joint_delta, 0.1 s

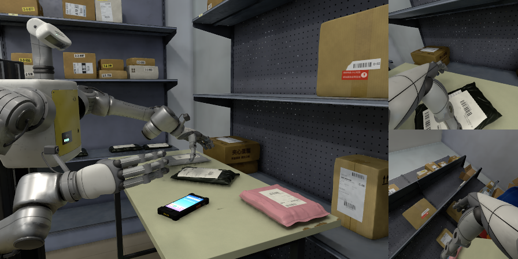R joints -26 26 28 132 -98 17 -138, 437 -370 211, 75 65 7, 63 -75 23, 104, tips 9 -10 133, 25 112 135, 7 113 135, -11 113 131. L joints 65 42 -75 128 29 -116 158, 615 111 99, 46 -21 -86, -49 -87 -5, 104, tips 6 39 115, 25 -142 112, 7 -143 112, -11 -143 108. Torso joints 577. Camera 518 -982 370, 5 99 -15, 100 -5 -1

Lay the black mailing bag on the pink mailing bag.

R500501498499502499497500 L556492419488545501580500t500501499i500500501m500500500
